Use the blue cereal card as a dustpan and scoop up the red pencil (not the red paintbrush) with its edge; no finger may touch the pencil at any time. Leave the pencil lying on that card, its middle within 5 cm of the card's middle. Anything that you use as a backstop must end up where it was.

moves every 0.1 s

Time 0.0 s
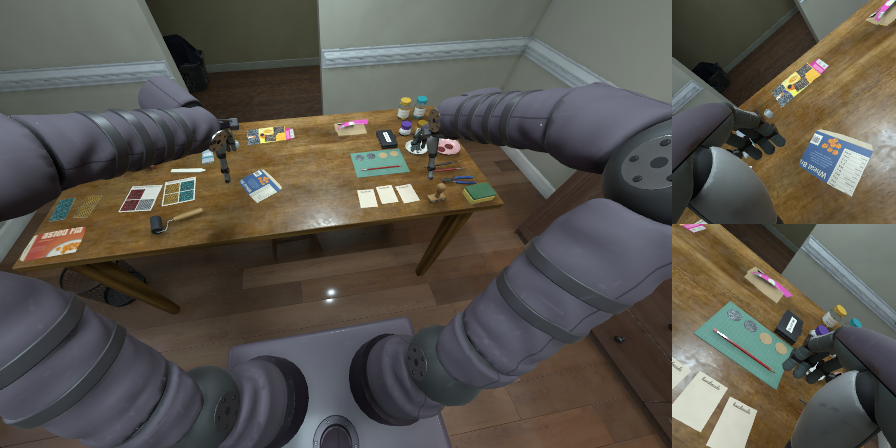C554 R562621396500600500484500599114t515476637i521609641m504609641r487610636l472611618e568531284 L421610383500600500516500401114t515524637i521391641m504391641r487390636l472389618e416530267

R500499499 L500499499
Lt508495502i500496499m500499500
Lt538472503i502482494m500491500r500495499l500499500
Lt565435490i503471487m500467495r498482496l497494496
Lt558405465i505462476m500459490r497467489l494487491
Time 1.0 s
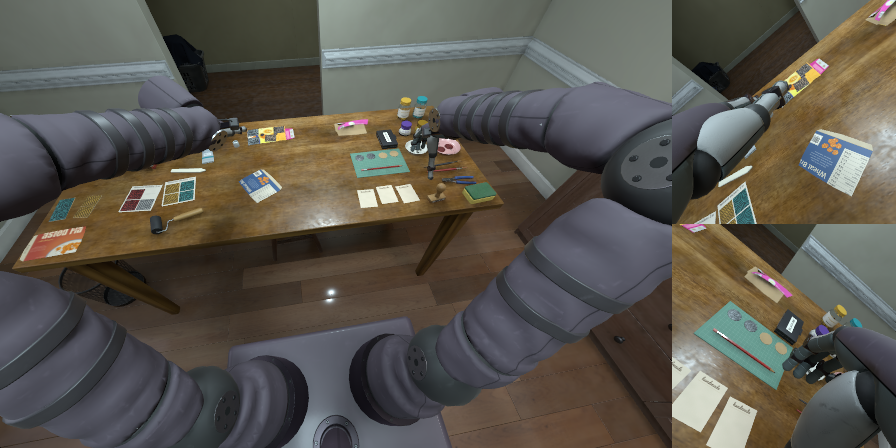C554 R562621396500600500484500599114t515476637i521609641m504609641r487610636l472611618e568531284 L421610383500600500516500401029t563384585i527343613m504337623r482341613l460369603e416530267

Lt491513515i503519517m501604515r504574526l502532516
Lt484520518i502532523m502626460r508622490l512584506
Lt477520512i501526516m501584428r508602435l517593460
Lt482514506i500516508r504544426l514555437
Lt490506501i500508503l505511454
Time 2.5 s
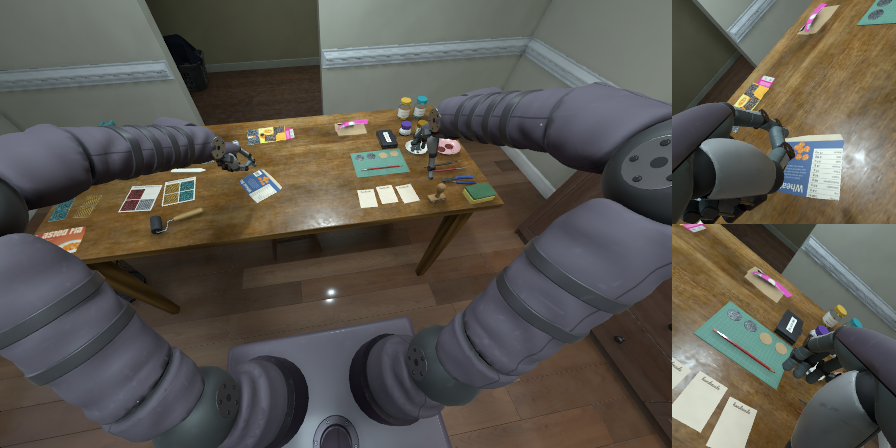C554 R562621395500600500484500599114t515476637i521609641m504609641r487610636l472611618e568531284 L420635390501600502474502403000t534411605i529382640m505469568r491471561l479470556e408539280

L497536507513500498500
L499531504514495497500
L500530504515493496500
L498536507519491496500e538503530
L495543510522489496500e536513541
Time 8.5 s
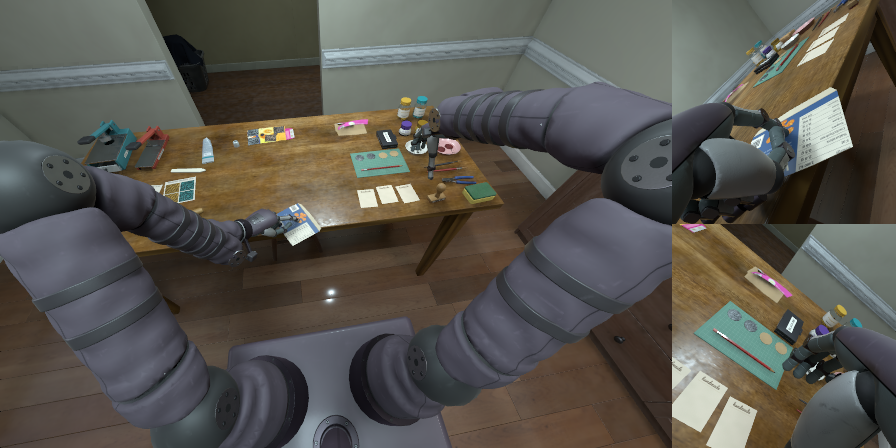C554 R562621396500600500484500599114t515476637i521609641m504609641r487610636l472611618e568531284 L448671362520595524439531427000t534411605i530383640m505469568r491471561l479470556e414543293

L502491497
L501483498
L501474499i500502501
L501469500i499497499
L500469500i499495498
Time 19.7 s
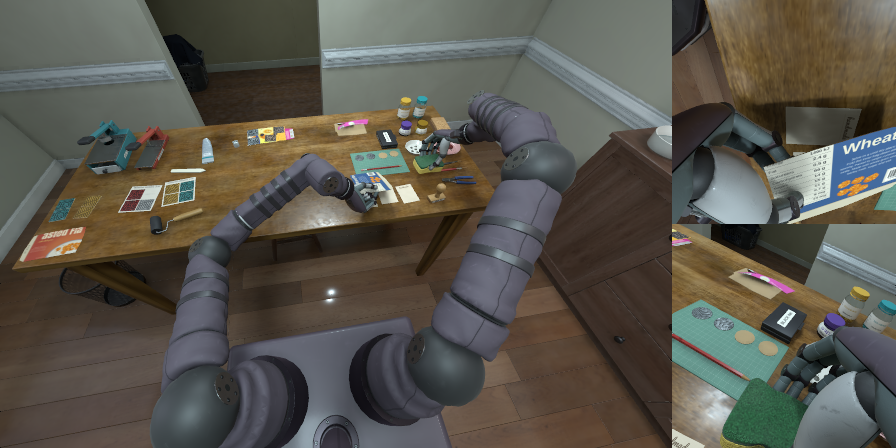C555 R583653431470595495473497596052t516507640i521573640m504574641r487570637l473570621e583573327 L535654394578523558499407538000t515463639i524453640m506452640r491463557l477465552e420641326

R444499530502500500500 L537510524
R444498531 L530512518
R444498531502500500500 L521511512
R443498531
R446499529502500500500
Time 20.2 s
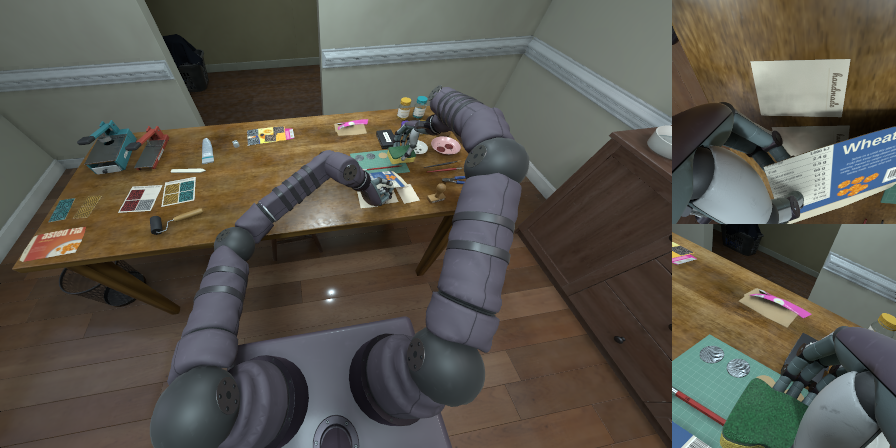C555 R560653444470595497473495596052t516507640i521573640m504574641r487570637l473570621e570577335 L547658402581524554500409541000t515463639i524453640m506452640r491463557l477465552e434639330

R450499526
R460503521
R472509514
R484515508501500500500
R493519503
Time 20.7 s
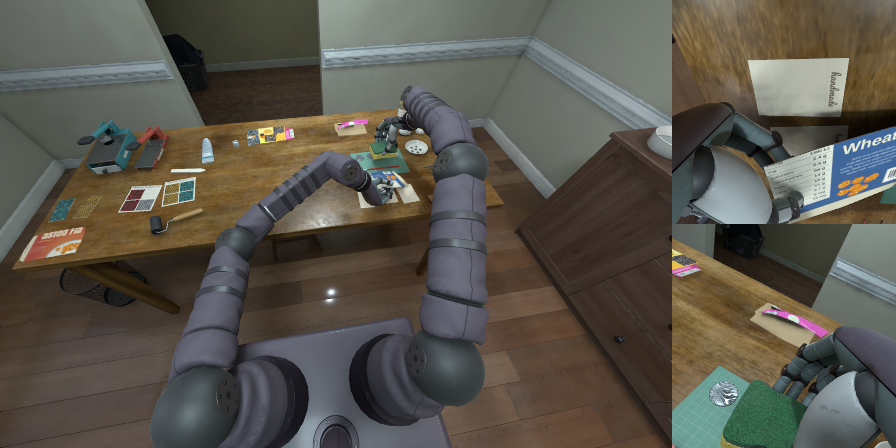C555 R545656453470595498473494596052t516507640i521573640m504574641r487570637l473570621e561585341 L548658402580524554499409541000t515463639i524453640m506452640r491463557l477465552e434639330

R496517500
hold
hold
hold
R500500499
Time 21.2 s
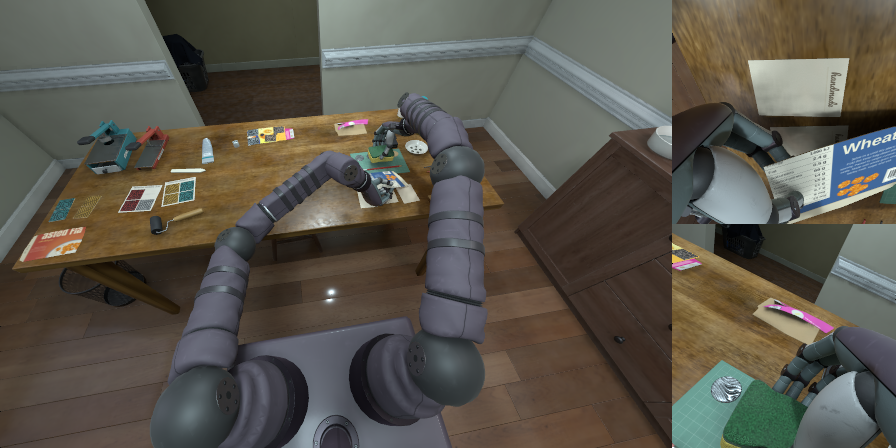C555 R544660453469595498473493596052t516507640i521573640m504574641r487570637l473570621e561587342 L548658402580524554499409541000t515463639i524453640m506452640r491463557l477465552e434639330

hold
hold
hold
R499502498 L500502502498500498500
R500505497 L500505505497499497500e503502500
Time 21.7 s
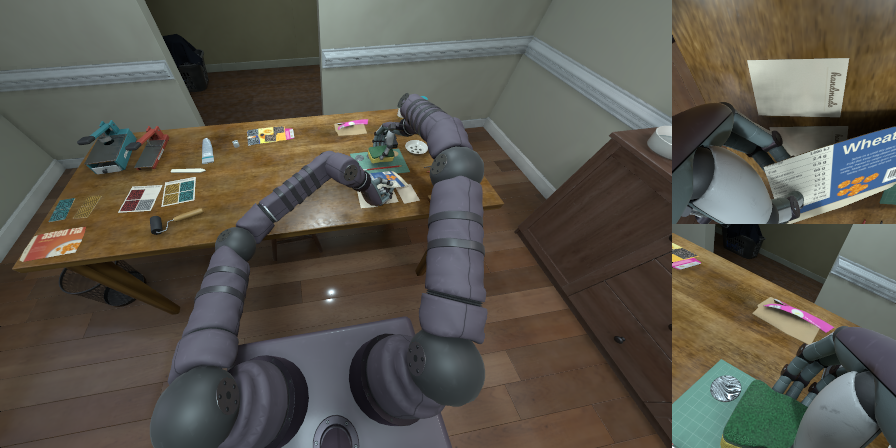C555 R544661454469595498473493596052t516507640i521573640m504574641r487570637l473570621e561587342 L548659402581524554499409542000t515463639i524453640m506452640r491463557l477465552e434639330

R500509496 L500509507e503502500
R500509496 L499510507e502499501
R500507497 L498509507e502499501
R499505498 L498507507
R499503498 L497504508
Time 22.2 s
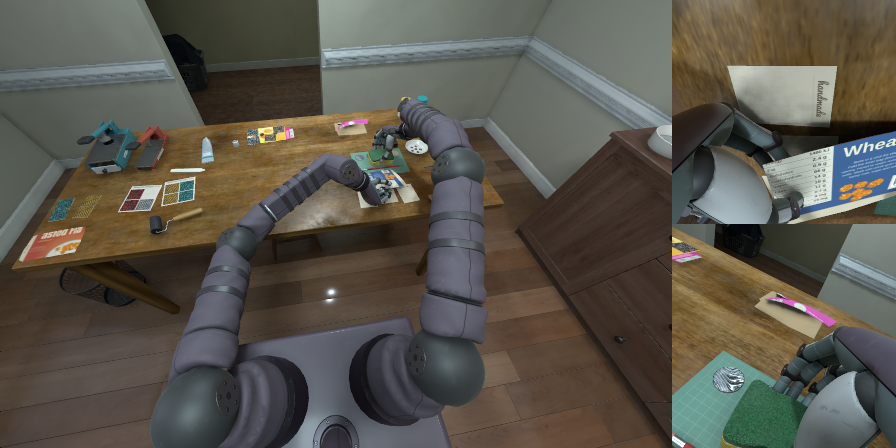C555 R544664453469595498473493596052t516507640i521573640m504574641r487570637l473570621e561588342 L548662406581523554497410543000t515463639i524453640m506452640r491463557l477465552e435639330

L498502509t503482493i497508496l500499499
L497500510
L498499510
L497499510
R499498499 L498499510
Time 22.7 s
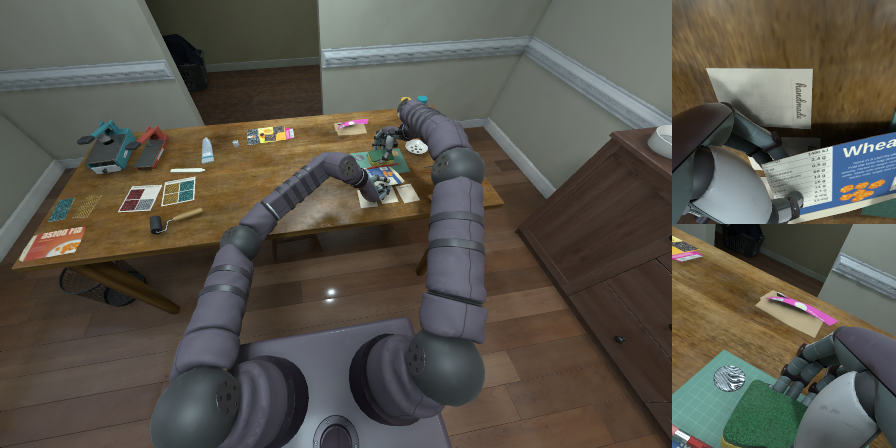C555 R544665453469595498473493596052t516507640i521573640m504574641r487570637l473570621e561588342 L547663410581523554497410543000t515463639i524453640m506452640r491463557l477464551e437638331

R499497499 L498499509
R499496498 L498498507
R500495495 L498498506
R501494491 L498498505
R502493487
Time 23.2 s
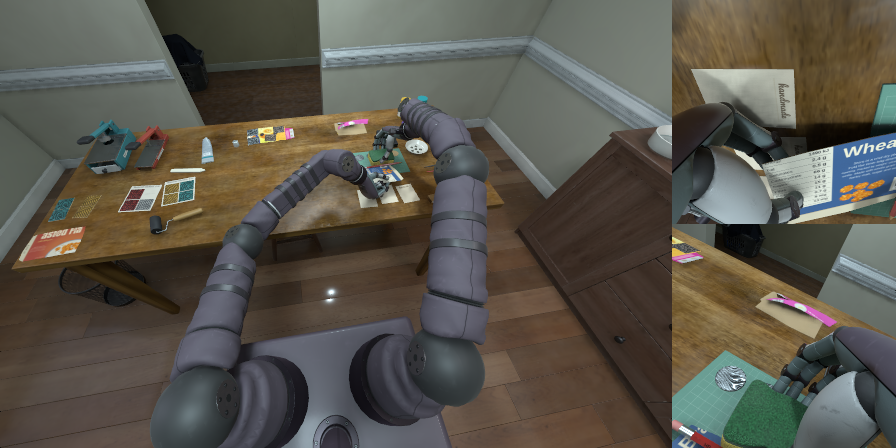C555 R544663451469595498473493596052t516507640i521573640m504574641r487570637l473570621e562586341 L546662413581523554497410543000t515463639i524453640m506452640r491463557l477464551e440637331

R502493484 L499499502
R502493482
R501493483
R500494485501499501500 L498498499503500500500
R499493488504499501500 L498496497507500501500
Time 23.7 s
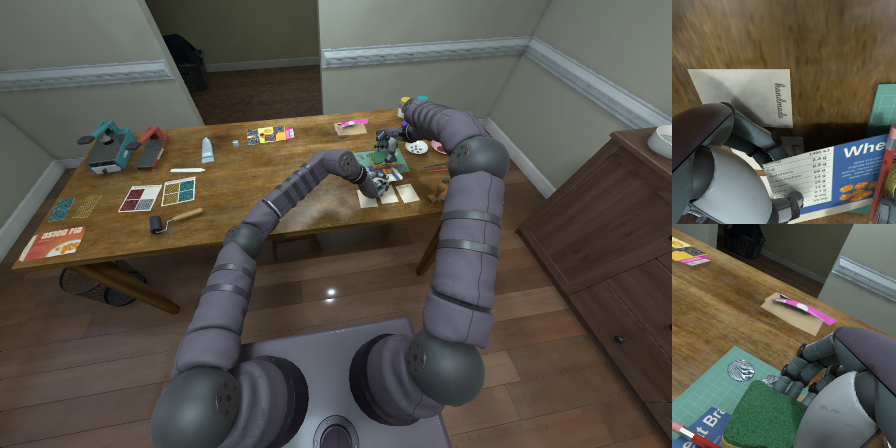C555 R545661445469595499473492596052t516507640i521573640m504574641r487570637l473570621e565578337 L546662414581523555497409542000t515463639i524453640m506452640r491463557l477464551e440637331

R498487490506500501500 L497494495511500501500
R497480490508500501500 L496492492514500502500
R495474488510500501500 L494491490516500502500
R494471486510500502500 L494490488518500503500
R494471485509500502500 L493491488518500503500
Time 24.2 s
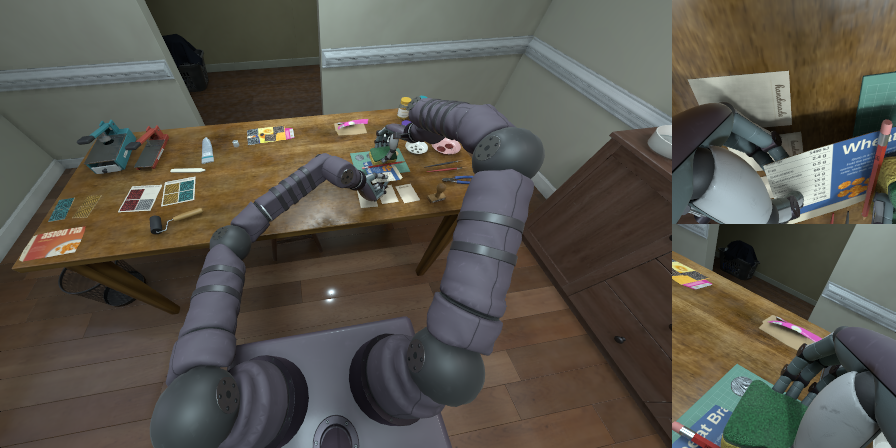C555 R544652441467594511473480594052t516507640i521573640m504574641r487570637l473570621e571569330 L544659411580513559500402521000t515462639i524453640m506452640r491463557l477464551e432637330

R494473486507500501500 L494492488516500503500e480501495
R494480489 L495495490513501502500
R496487492502500500500 L496496492510501501500
R497493495 L497498495
hold
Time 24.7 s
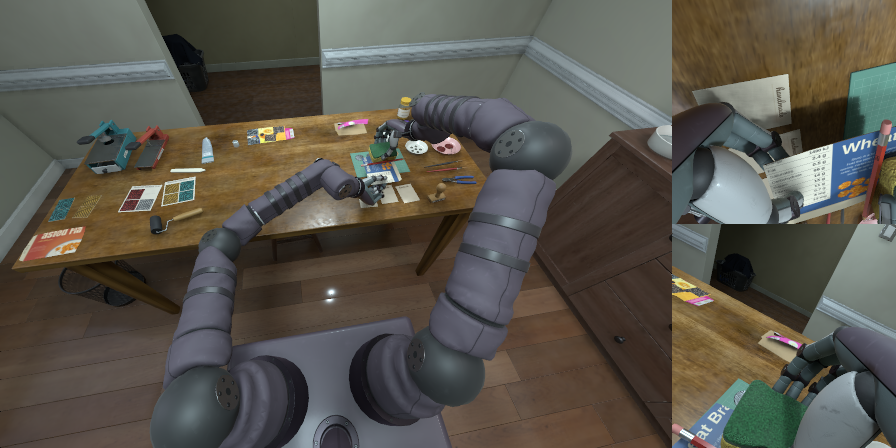C555 R542646438467593516473475593052t516507640i521573640m504574641r487570637l473570621e573562324 L543657408580505559502400506000t515462639i524453640m506452640r491463557l477464551e425638329

hold
hold
hold
R499490502 L497500497500499501500
R501483504 L495501496
R511480506501500500500 L492501494500498501500
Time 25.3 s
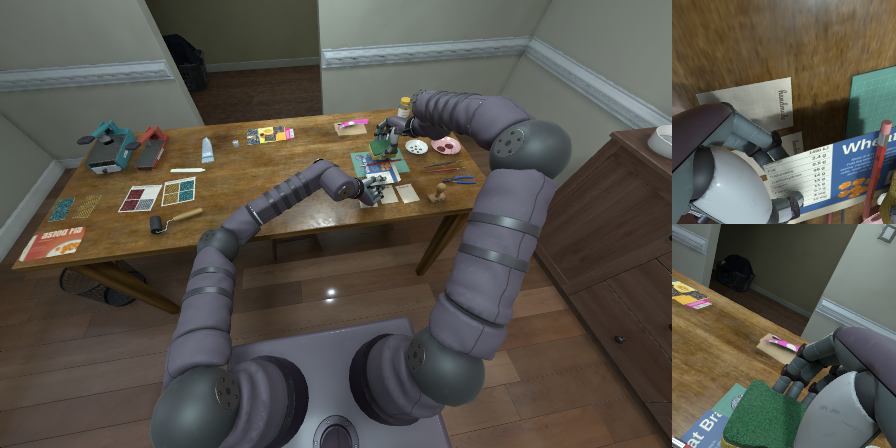C555 R542643439467593516473475593052t516507640i521573640m504574641r487570637l473570621e572562324 L542657408580506560503400505000t515462639i524453640m506452640r491463557l477464551e424638328

R524483505 L492501493
R541489505 L492500493500498501500
R552494503 L492499492
R558499498499500500500 L490498491500498501500
R560501492498500500500 L487499488
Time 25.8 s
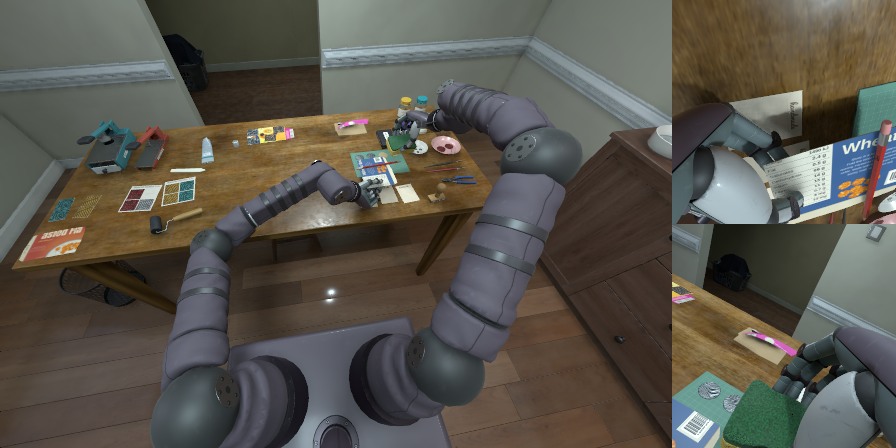C555 R561640441467593516473475593052t516507640i521573640m504574641r487570637l473570621e578565323 L538658405578507562504400506000t515462639i524453640m506452640r491463557l477464551e421637327

R560505483497500500500 L483499484500497500500
R560508476495499499500 L478499479500496500500
R560511470494499499500 L472499473500494500500e471502487
R559512467493499499500 L466499469500493500500e466503483
R559513465493499499500 L461500464500493500500e462504479
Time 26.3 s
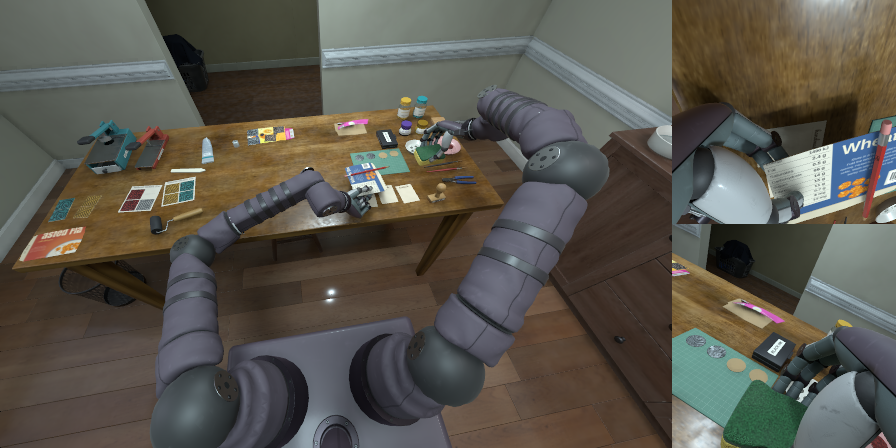C555 R586645430467594508472482594052t516507640i521573640m504574641r487570637l473570621e588568320 L527658395573507568504400506000t515462639i524453640m506452640r491463557l477464551e410637323

R559512465493499499500 L457500460500492500500e460503476
R560513464493499498500 L455500458500492500500e460503473
R560513465493500498500 L454499457500491500500e460504470
R559513464493500499500 L454499457500491500500e461503468
R558513465493499499500 L454499457500491500500e463503466
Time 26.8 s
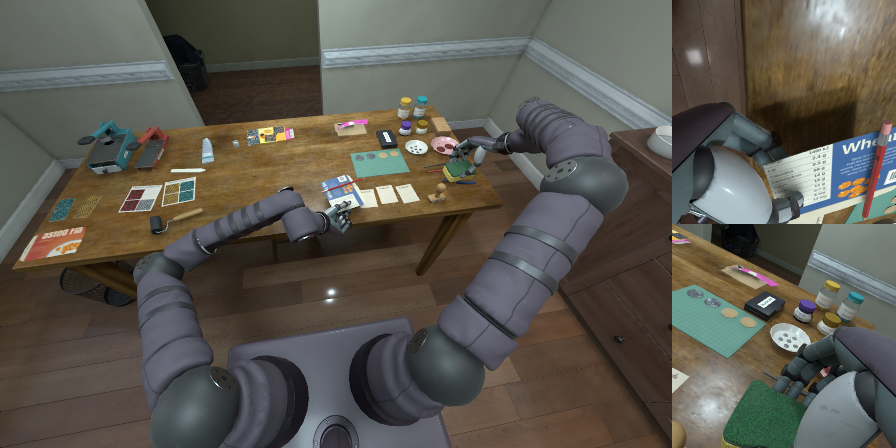C554 R607645413469595498471492595052t516507640i521573640m504574641r487570637l473570621e592567315 L504653377564507576503400506000t515462639i524453640m506452640r491463557l477464551e389633310

R556513467493499499500 L455500458500491500500e465502465
R550512470494499499500 L457500460500491500500e467503464
R538514477495500499500 L461501464500492500500e471504465
R526516484497500499500 L467503469500493500500
R514520491 L475508477500495500500
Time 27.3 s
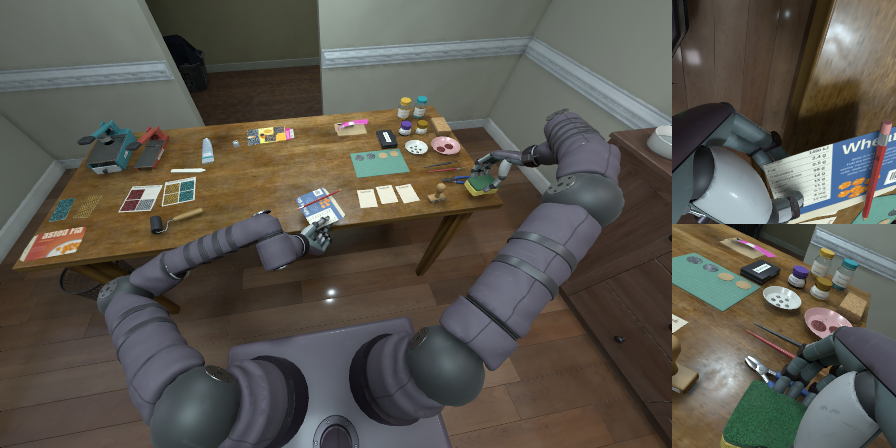C554 R625652403470595491470499595052t516507640i521573640m504574641r487570637l473570621e599575315 L487654362555507583502400507000t515462639i524453640m506452640r491463557l477464551e375635295

R507523494 L483513485
R502523497 L490519491499498500500
R500522498 L495524495
R500515499t499498500i500504501m500504500r500504500l500506501 L498526497
Rt499490500i500513501m500513500r501514500l500517501 L499526498499500499500e500515491
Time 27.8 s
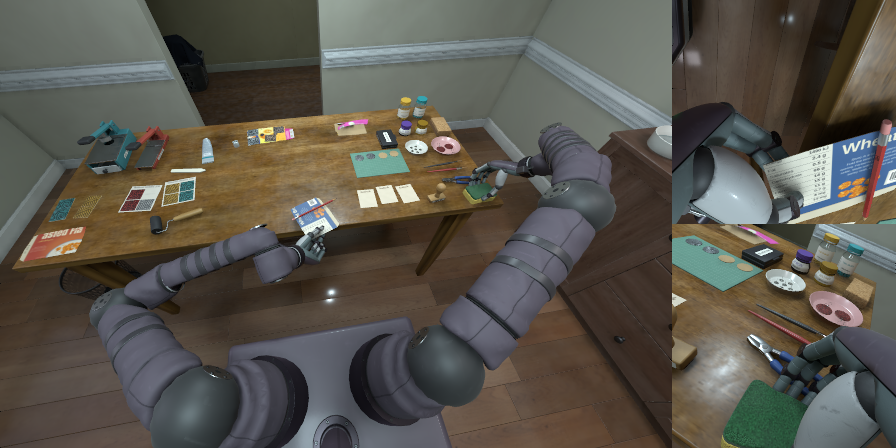C554 R626661402470595491470500595057t515505640i521576641m504577641r487574637l473575622e600580315 L484663360553508585502400508000t515462639i524453640m506452640r491463557l477464551e372638289

R499501499t499485500i500519500m500518500r501520500l500520500 L499521499e501514492
Rt500486499i500515499r500518499l500515499 L499516499t502487495i498506497m499507496
R499499499t500493499l500510499 L500510499t501496499i499502499m500503499
Lt500501500i500499500m500499500
Rr500501500 Lt500503500i500497500m500497500
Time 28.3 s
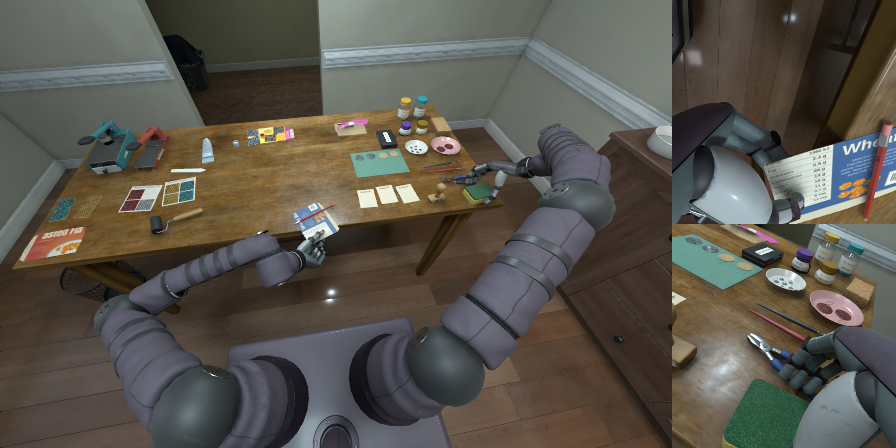C554 R626661402470595491470500595089t515490639i521594641m504593641r487594636l473597621e601580316 L484668360553508584501400508000t515465639i524451640m506451640r491463557l477464551e372642286

Lt500504500i500495500m500495500
L499499499t500511500i500490500m500490500r500502505l501502505
Lr500504508
Lr500503509l500502505
Lr500501507l500502505
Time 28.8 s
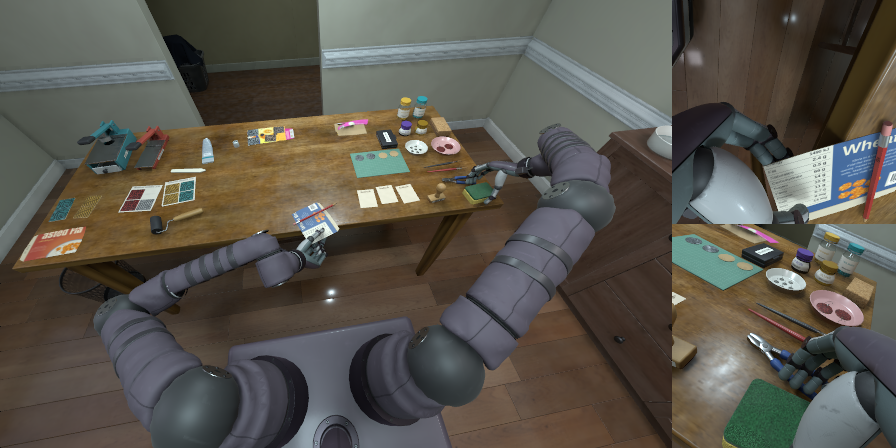C554 R626661402470595491470500595089t515490639i521594641m504593641r487595636l473597621e601580316 L483668360553508584501400508020t515476639i524441640m506440640r491467566l477467557e372642286

Lr500500504l500502505
Ll500501504
Lr500501501
hold
Lr500500501
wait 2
R499490499 L504499492
R499481499 L509499484
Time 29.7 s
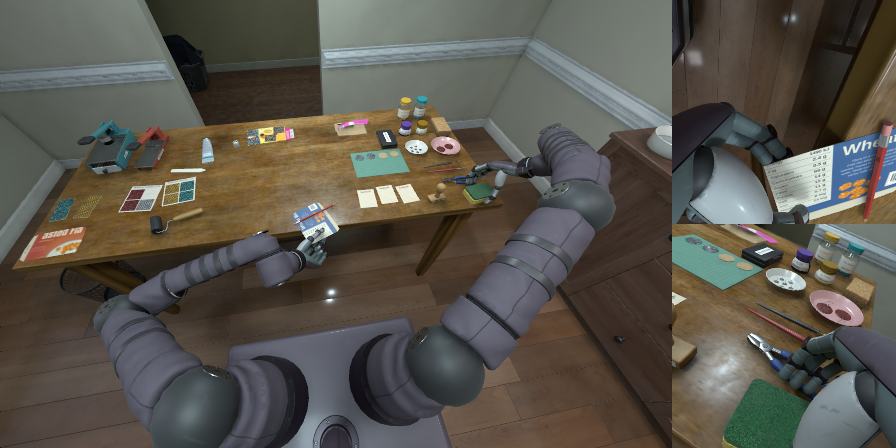C554 R626661402470595491470500595089t515490639i521594641m504593641r487595636l473597621e601580315 L484668359553508584501400508021t515476639i524441640m506440640r491468570l478468562e372642286

R500470498 L513499475
R501463495 L514497472501501501500
R503457489 L511493477505507507500e503494509
R504454483 L507487484511514514500e497476511
R506454478 L503482490516521521500e491454513
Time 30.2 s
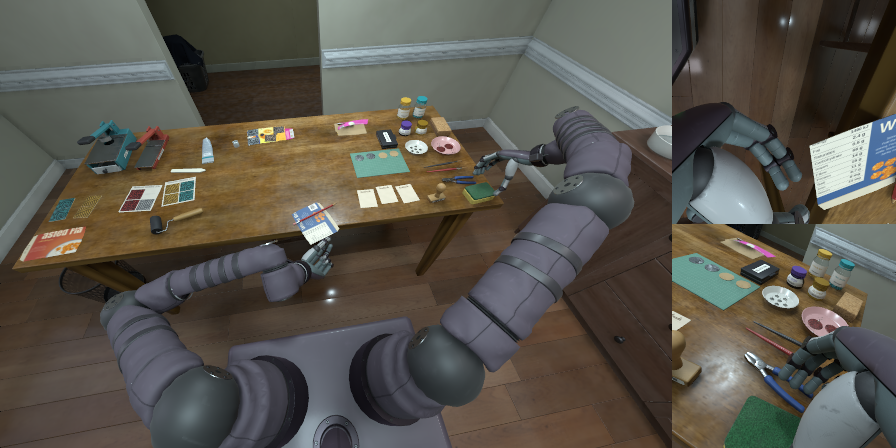C554 R627646400471595491470500595089t515490639i521594641m504593641r487595636l473597621e599572312 L489667350558507581508400503021t515476639i524441640m506440640r491468570l478468562e374641289

R506456476 L500478494520526526500e488440511
R506462479 L499476496521528528500
R504470483 L497477499522528529500
R502481489 L495478502522528528500
L492480505522528528500
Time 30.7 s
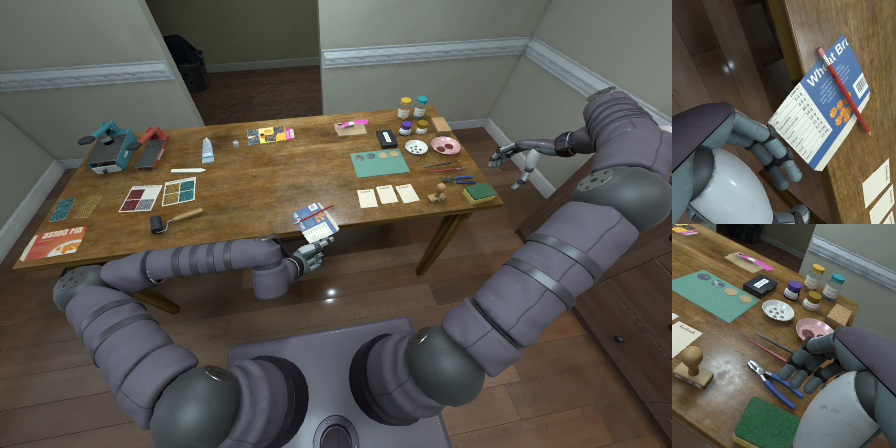C554 R629632392471595491470500595089t515490639i521594641m504593641r487595636l473597621e598563306 L490658348581514557539415465021t515476639i524441640m506440640r491468570l478468562e370614293

L487483510521529529500e500423487
L483487514521529529500e503424483
L480490518522529529500e508426482
L478492520522528528500
L477493521522528528500
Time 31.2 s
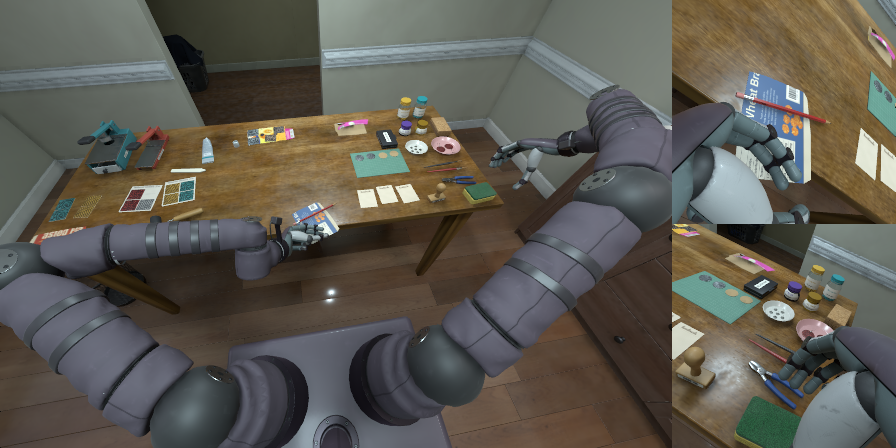C554 R629631392470595491470500595089t515490639i521594641m504593641r487595636l473597621e598563305 L484654352588537528545451425021t515476639i524441640m506440640r491468570l478468562e372582287

L477494521522528529500
L477495521522528529500
L478495521522528529500
L478496520521528529500
L478498520521528529500
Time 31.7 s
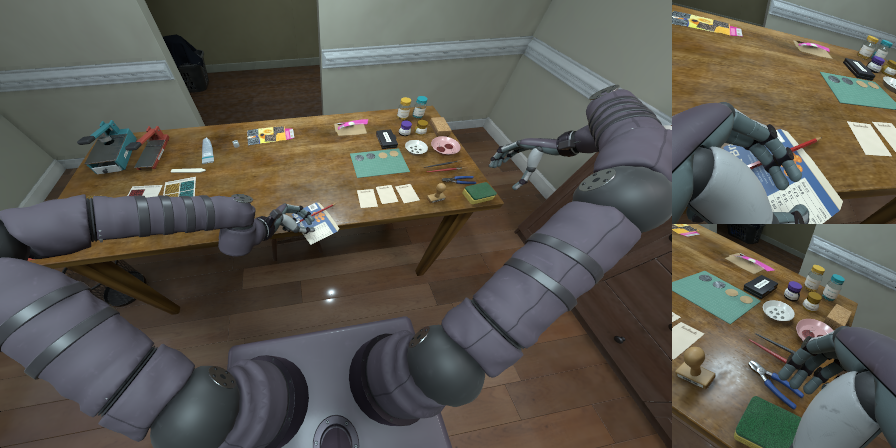C554 R629631392470595491470500595089t515490639i521594641m504593641r487595636l473597621e598563305 L474654360574566510519494402021t515476639i524441640m506440640r491468570l478468562e383561284

L479499520522528529500
L479501519522528528500
L480501518522528528500
L480503517521528529500
L481503517521528528500
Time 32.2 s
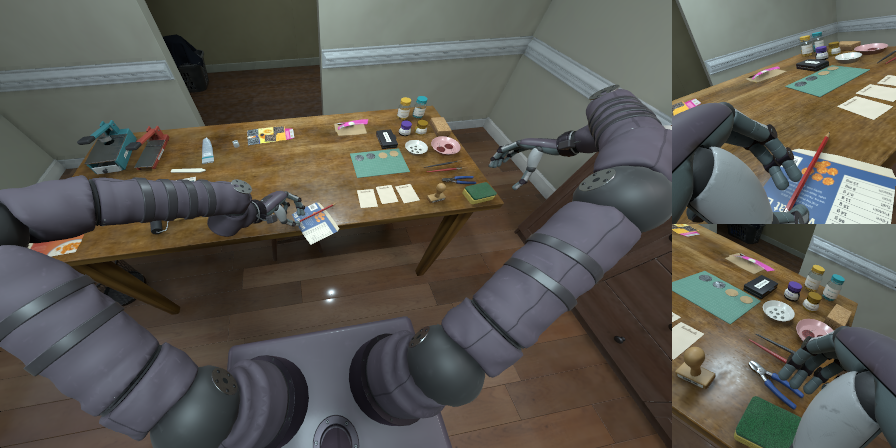C554 R629631392470595491470500595089t515490639i521594641m504593641r487595636l473597621e598563305 L464656369545589510474524406021t515476639i524441640m506440640r491468570l478468562e390554285

L482504516520526527500
L484503513518522523500
L487503510514518518500
L492501505509511511500
hold
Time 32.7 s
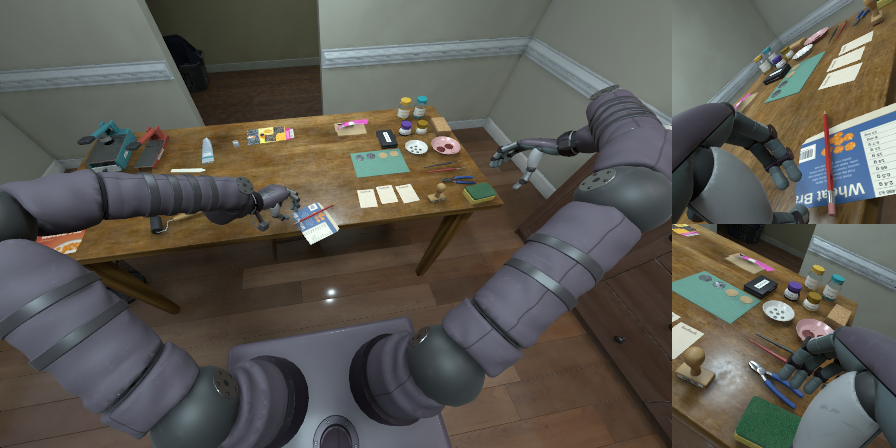C554 R629631392470595491470500595089t515490639i521594641m504593641r487595636l473597621e598563305 L457658375521595522439530427021t515476639i524441640m506440640r491468570l478468562e392553286

L498500500
hold
hold
hold
Lt505498501i501494502m500499501
Lt531483498i503468504m500486505r500502508l500501502
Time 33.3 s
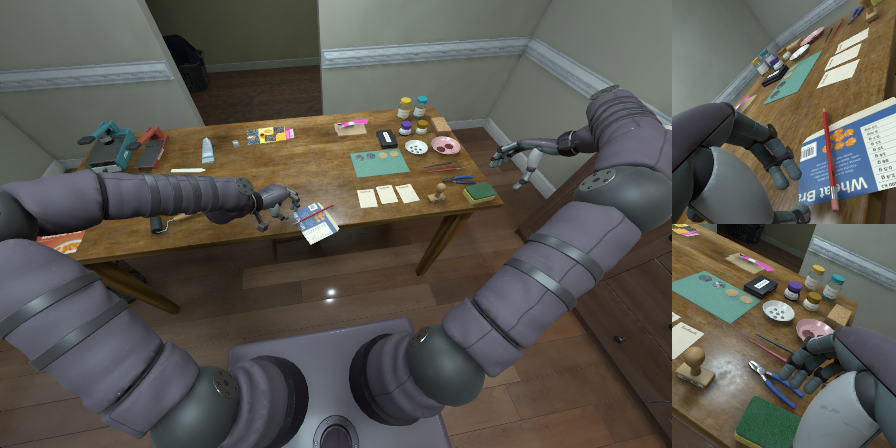C554 R629631392470595491470500595089t515490639i521594641m504593641r487595636l473597621e598563305 L457658375520595523438530428022t519474640i524436642m506439641r491468571l478468562e392553286

Lt554460484i504436495m500446508r498493539l500503517
Lt551440465i502422476m499411489r494443566l491475550
Lt521432452i499443472m498417472r484384537l481420546
Lt489444457i499473481m498450469r492387495l480404514
Lt483471479i500490490r501441477l491429481
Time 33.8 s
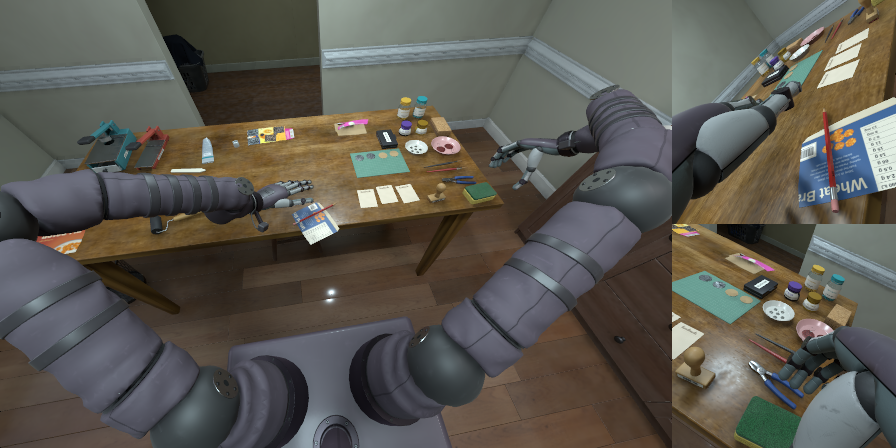C554 R629631392470595491470500595089t515490639i521594641m504593641r487595636l473597621e598563305 L457658375520595523438530428032t569386584i527346616m505332619r478350621l457381610e392553286

L499499499t489493497i500497497m499496496
Lt497505508i501508507m500531522r503512509l501494495
Lt493514516i503518516m500601523r505564523l503528517
Lt484520518i502532522m501630471r509615490l513583512
Lt476520512i502524515m501590424r508602437l519597468
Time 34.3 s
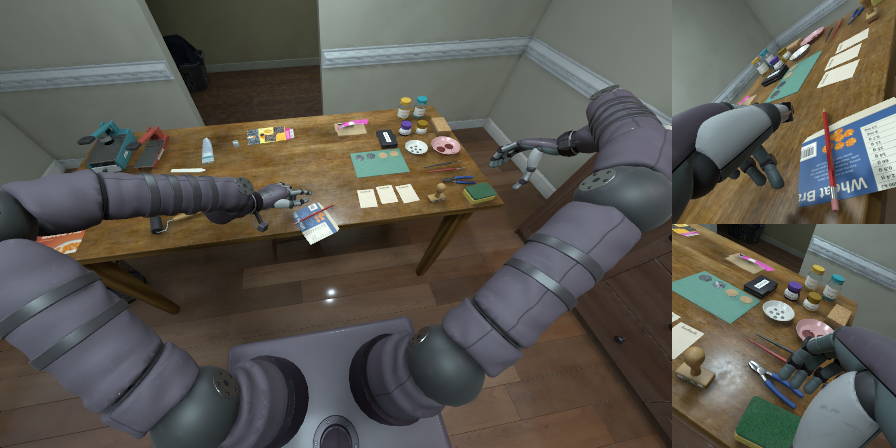C554 R629631392470595491470500595089t515490639i521594641m504593641r487595636l473597621e598563305 L457658375520595523438530428000t550401603i529371635m505460614r487449624l467434617e392553286

Lt481513506r508547424l514562442
Lt489503499i500507503l507515452
Lt497503501m500499494
Lt500503501l501499494
L499502499
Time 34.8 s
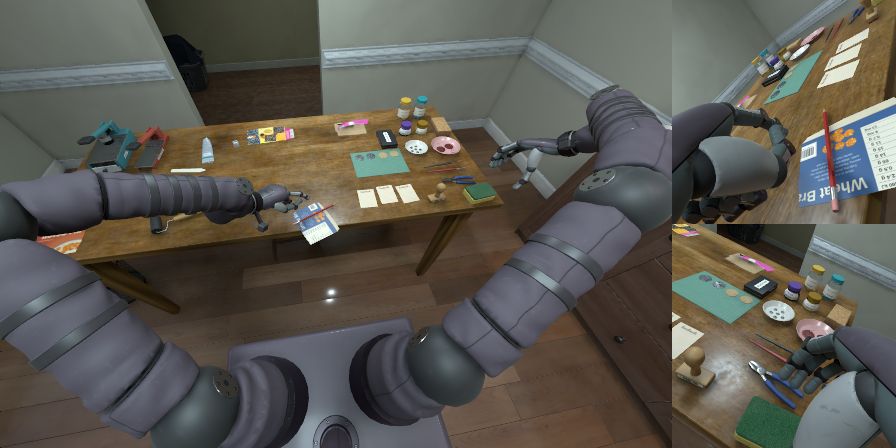C554 R629631392470595491470500595089t515490639i521594641m504593641r487595636l473597621e598563305 L457658375520595523438530428000t535410605i530382640m505469568r492470562l479470557e392553286

L500508499l500500499
L500515499t499501500
L500520499
L499521498
L499521498
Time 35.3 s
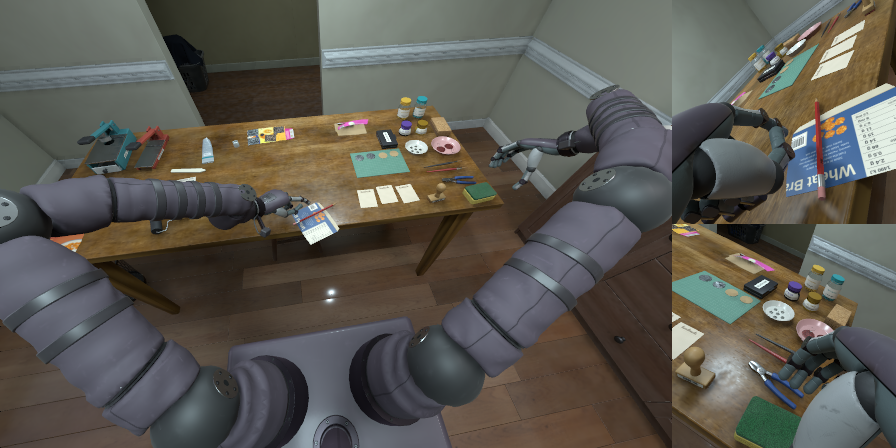C554 R629631392470595491470500595089t515490639i521594641m504593641r487595636l473597621e598563305 L457665375520595523438530428000t534412606i530382640m505469568r492470561l479470557e390557290

L500518498
L500514499
L500511499
L499510499
L499508499
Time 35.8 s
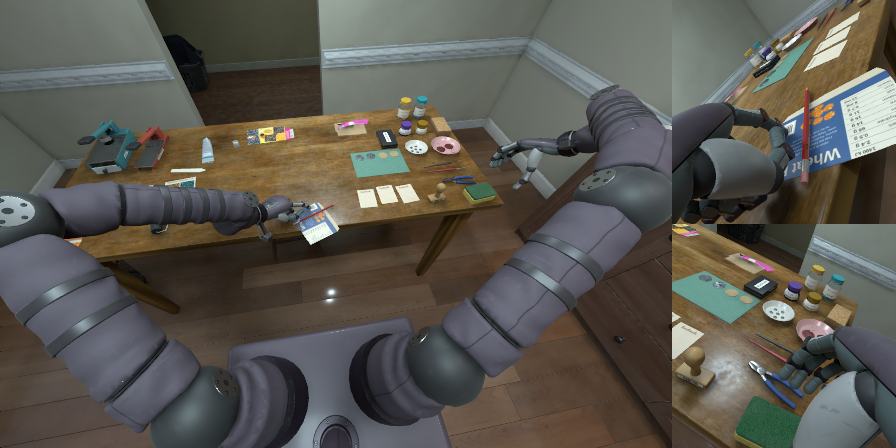C554 R629631391470595491470500595089t515490639i521594641m504593641r487595636l473597621e598563305 L457671375520595523438530428000t534412606i530382640m505469568r492470561l479470557e389561293

L499506499
L498504501
L494503503500498500500i500501501
L490502506500496500500i500502501
L484501510500494500500
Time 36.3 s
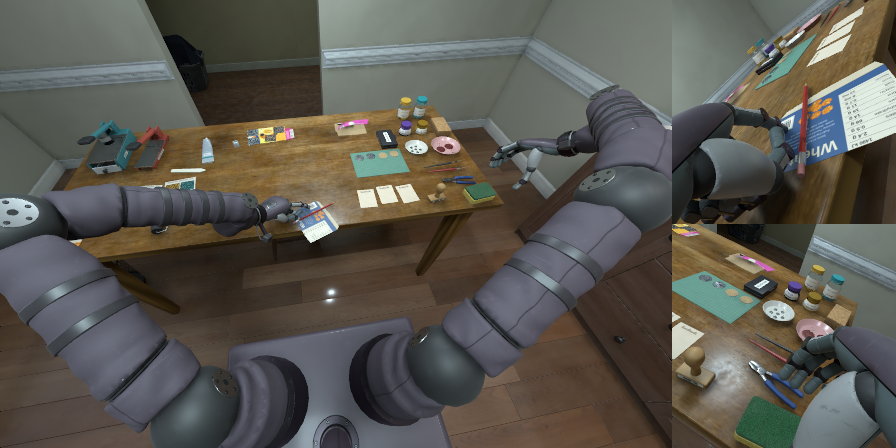C554 R629631392470595491470500595089t515490639i521594641m504593641r487595636l473597621e598563305 L455672377520595524440531427000t534412606i531379639m505469568r492470561l479470557e388563293

L479501513500493500500i498505502
L474501517500491500500i498505502
L469502521501489500500i498505502
L465502525501487500500i498506502
L462502527501485500500i498506502
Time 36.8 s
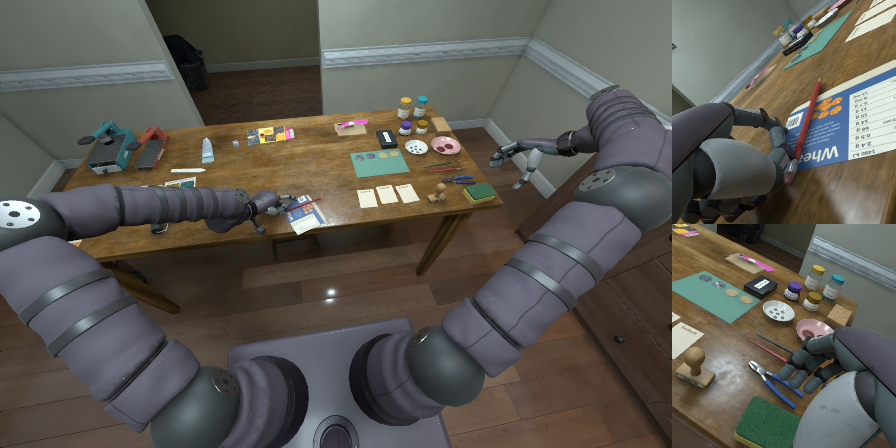C554 R629631392470595491470500595089t515490639i521594641m504593641r487595636l473597621e598563305 L444672385517594528451533419000t534412606i530381640m505469568r492470561l479470557e387565293

L460502529501484500500
L459503530501484500500i498506502
L458503532501484500500i499505502
L459502532501484500500e506506512
L460502532501484500500
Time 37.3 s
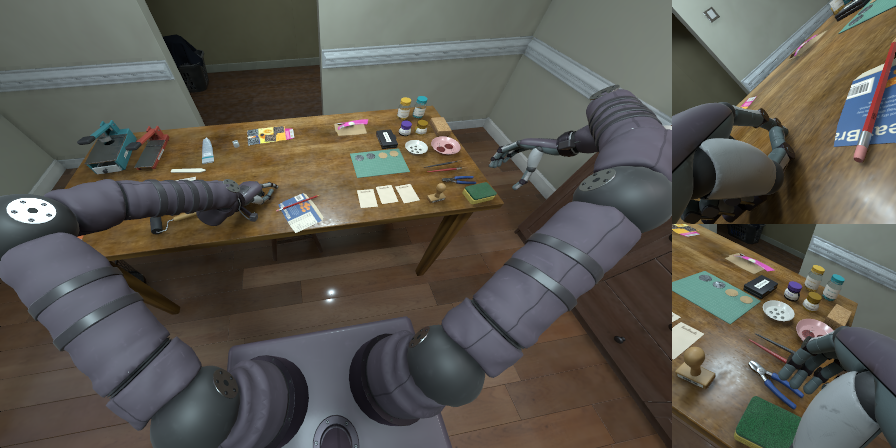C554 R629631392470595491470500595089t515490639i521594641m504593641r487595636l473597621e598563305 L427673399511593534470536411000t534412606i530382640m505469568r492470561l479470557e387567296

L463502530501485500500i498506502
L466503527500487500500
L470502524500488501500
L474502521500490501500
L479502517500491501500
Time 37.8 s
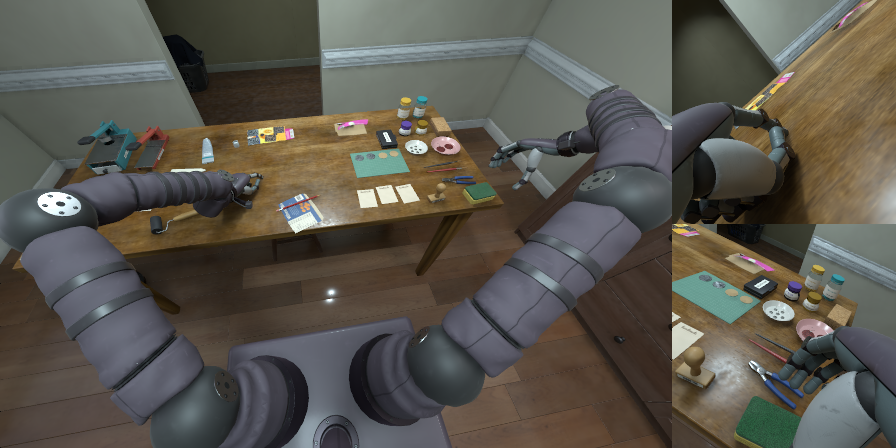C554 R629631392470595491470500595089t515490639i521594641m504593641r487595636l473597621e598563305 L415673410506593537486537408000t534412606i529383640m505469568r492470561l479470557e390569301

L483502513500493500500i499504502
L489502508
L493502504499497500500
hold
L498502499
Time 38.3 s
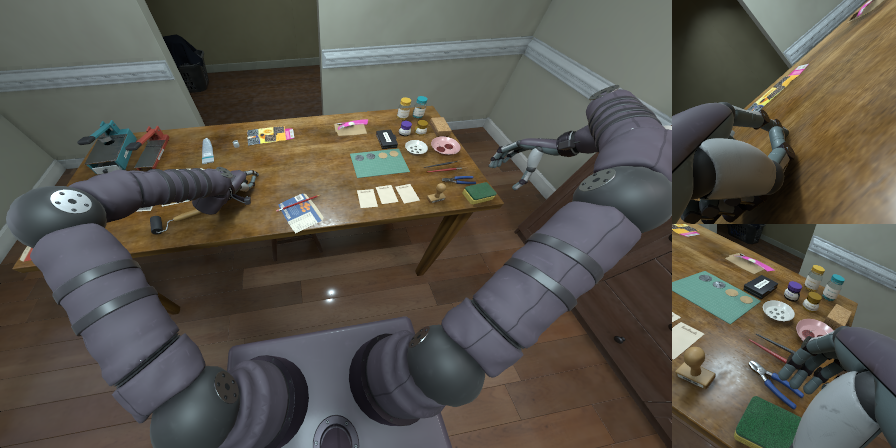C554 R629631392470595491470500595089t515490639i521594641m504593641r487595636l473597621e598563305 L411673413504593538490538408000t534412606i529383641m505469568r492470561l479470557e392570303

hold
hold
L498494499
L499484499i499504501
L499471499
L502462498i500499500
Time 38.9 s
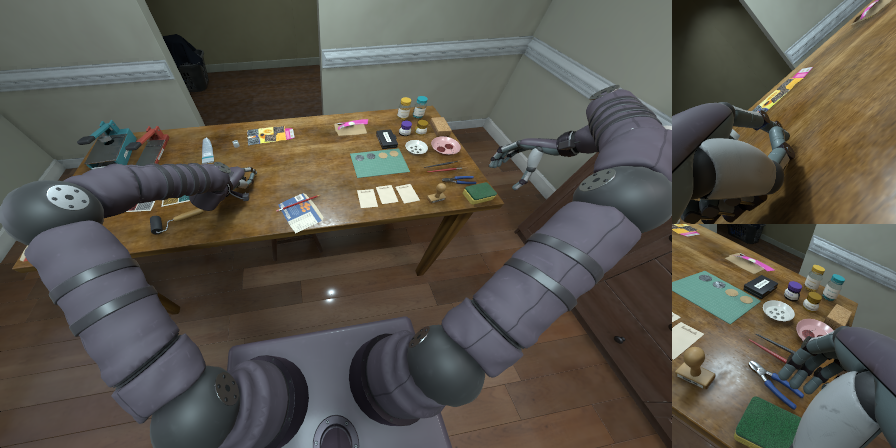C555 R634637393470595491470500596089t515490639i521594641m504593641r487595636l473597621e602569306 L415673415504593537490537408000t534412606i529387642m505469568r492470561l479470557e398572304

L506462494499501500500i501496499
L513468489499503500500
L523479480499505501500
L534488472498508501500
L542495465498510501500
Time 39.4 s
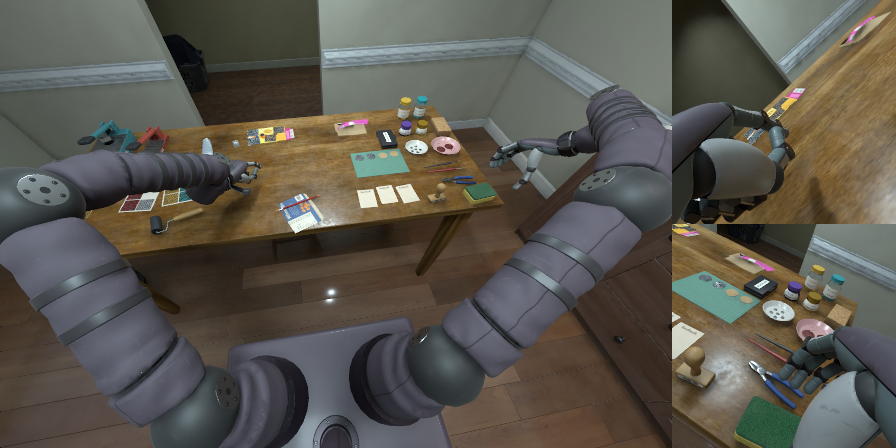C554 R630631391470595491470500595089t515490639i521594641m504593641r487595636l473597621e598563305 L420657406505593535484536408000t534412606i529383641m505469568r492470561l479470557e399555296

L546498462497511500500
L548500461497511500500
L548501461497511500500
L546501462497511500500
L543501465497511500500
